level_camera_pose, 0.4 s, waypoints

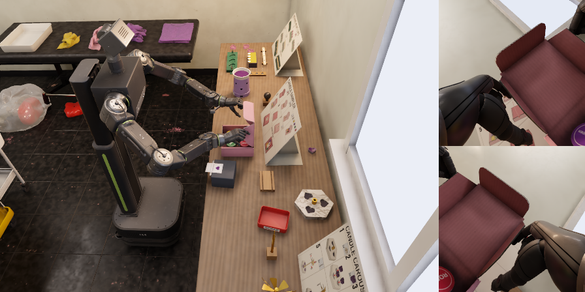R 72 1170 1230, 74 65 19, 63 -76 16, 45, tips 12 -2 105, 12 74 106, 5 36 62, -9 34 56, -18 33 50. L 82 1167 1435, 72 64 -28, -60 77 22, 45, tips 13 2 104, 12 -75 106, 5 -36 62, -8 -33 56, -18 -33 50. Base. Camera 1316, -3 70 71, 100 4 0
R518792558574565519563424516045t500500500i500500500m500500500r500500500l500500500 L521792609572564472440577522045t500500500i500500500m500500500r500500500l500500500 B500500500

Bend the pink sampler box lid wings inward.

R521789552555578528576439522026t500515500i500492500m500499500 L524788614552578466427562529028t500486500i500510500r500500499l500500499
